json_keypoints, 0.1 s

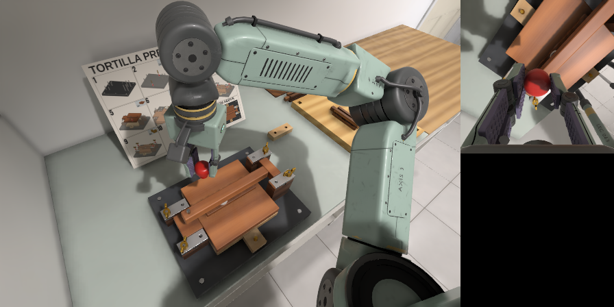R 527 193 1078, 0 0 -100, -52 -85 0, 31. Base. Camera 261 218 1444, 60 -19 -78, -26 -96 3
{"arm": {"points": [526.1, 193.1, 1198.1, 540.0, 214.5, 1078.1, 513.3, 170.8, 1078.2]}, "base": [0.0, 0.0, 0.000]}

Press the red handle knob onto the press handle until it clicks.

{"arm": {"points": [495.4, 223.2, 1194.1, 499.2, 232.1, 1074.1, 489.8, 214.4, 1074.2]}, "base": [0.1, 0.0, 0.000]}
